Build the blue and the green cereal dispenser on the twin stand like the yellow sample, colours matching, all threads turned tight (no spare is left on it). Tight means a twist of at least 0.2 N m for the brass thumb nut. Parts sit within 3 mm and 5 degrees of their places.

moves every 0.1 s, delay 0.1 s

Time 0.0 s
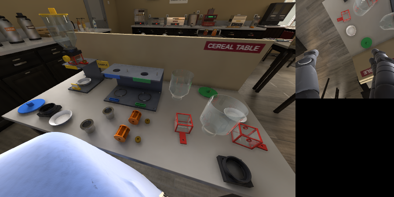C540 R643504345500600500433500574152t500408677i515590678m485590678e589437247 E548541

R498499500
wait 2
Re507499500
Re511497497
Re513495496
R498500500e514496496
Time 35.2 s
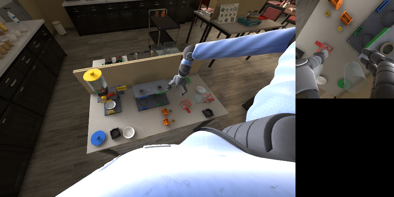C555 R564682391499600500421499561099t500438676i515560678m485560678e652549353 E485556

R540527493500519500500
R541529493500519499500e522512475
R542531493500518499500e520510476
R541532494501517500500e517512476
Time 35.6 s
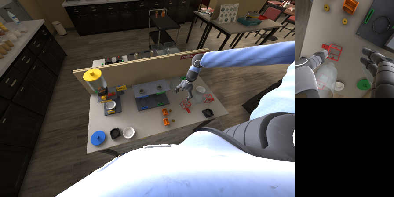C555 R581694389500600500441500581099t500438676i515560678m485560678e661555342 E485556

R537533494501516500500e514512480
R533532494501514500500e509509486
R522527496501510500500e505508492
R511519498501506500500e502507497
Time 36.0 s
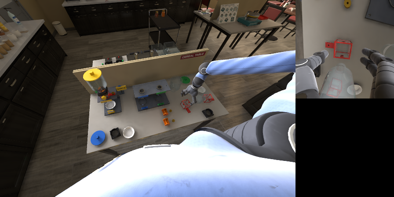C555 R597708387500600500460500592099t500438676i515560678m485560678e667559334 E485556

R504510499e500507499
Re500504499
R499498498500500500500
hold
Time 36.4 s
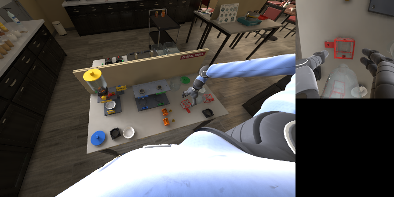C555 R599713386500600500463500593099t500438676i515560678m485560678e667561333 E485556

R499500499t500506500i500496500m500496500
R499507498t500514500i500488500m500488500e498507502
R498516497i500488500m500488500e497513503
R497523497t500508500i500488500m500488500e495516505
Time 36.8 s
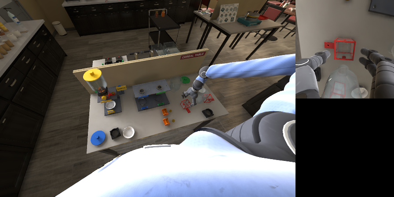C555 R599715386500600500463500593084t500447676i515554678m485553678e667562334 E485556

R497525498t500510500i500488500m500488500
R498521498t500511500i500488500m500488500
R499515499t500502500i500498500m500498500
R500508498t500509498i500495499m500495499
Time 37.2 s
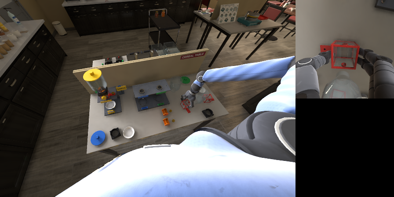C555 R598725386500600500463500593066t500454677i515543678m485543678e664568337 E485556

R500504498t500518496i500489498m500489498
Rt500522495i500485497m500484497
Rt500520496
Rt500523495i500482497m500482497
hold
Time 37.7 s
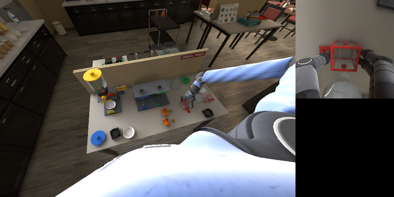C555 R598727386500600500463500593064t500456676i515543678m485543678e664569337 E485556

hold
R500490499
R499478499
R495463499500498500500
R489454499500494500500e507483493
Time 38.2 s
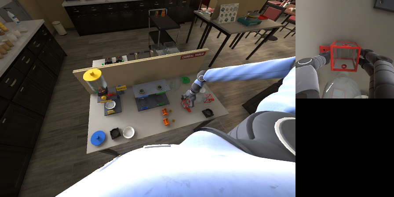C555 R598721385500600500463500593064t500456676i515543678m485543678e665567335 E485556

R482450500500490499500
R475450500500487499500
R467454500499485499500
R461459500499484500500
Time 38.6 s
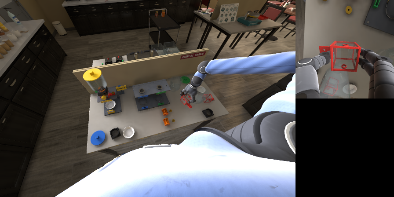C555 R587698386500600501447499585064t500456676i515543678m485543678e667559335 E485556

R457464501499483500500e482490524
R454468501499483499500e478488530
R451472501499482499500e473489534
R450475501500481500500e473490533
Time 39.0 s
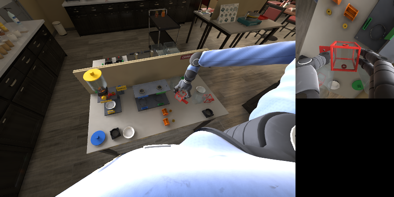C555 R569685387500600500427500568064t500456676i515543678m485543678e657555347 E485556

R451478501500481500500
R450480501500482500500
R450482500499482500500
R449484501499481500500e462493532
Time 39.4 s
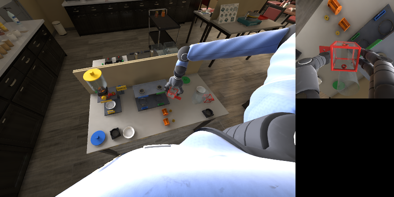C555 R551678388500600500413500549064t500456676i515543678m485543678e647552357 E485556

R449486502500481500500e460492531
R448488503500482500500e458493530
R447491505500482500500e456494529
R447494507500482500500
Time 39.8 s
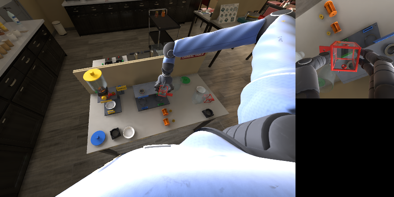C555 R529674389500600500403500523064t500456676i515543678m485543678e629548371 E485556

R447494510500482501500
R447495511500483501500
R447495513501484500500e451497521
R447497513501485500500e450497519
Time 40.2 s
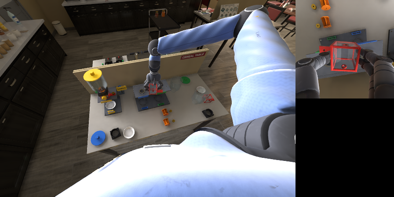C555 R504672395500600500400500494064t500456676i515543678m485543678e603547385 E485556

R450499513500486500500e452498516
R456503511500488501500
R468508508501492501500
R482510503501495500500
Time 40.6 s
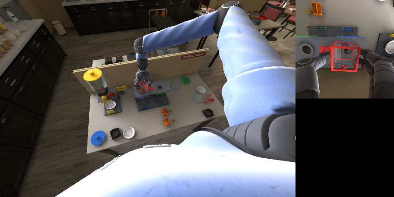C555 R488673400500600499403500478064t500456676i515543678m485543678e588546390 E485556

R492506501
hold
hold
hold
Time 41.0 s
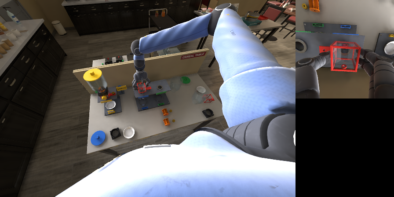C555 R484676401500600500403500475064t500456676i515543678m485543678e583548391 E485556

hold
R500501497500499501500
R500504497500498501500
R501504497
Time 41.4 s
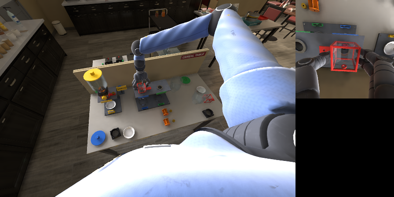C555 R485677400499600500403499474064t500456676i515543678m485543678e583549391 E485556

R501502499
R500500499
R498499499
hold
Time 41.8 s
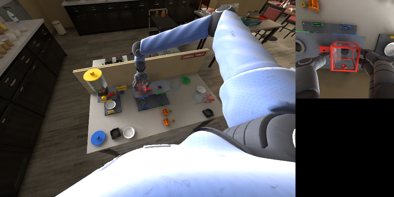C555 R485678400499600500404499473064t500456676i515543678m485543678e584550391 E485556

R498499498
R500499497
R500500497
R500503499
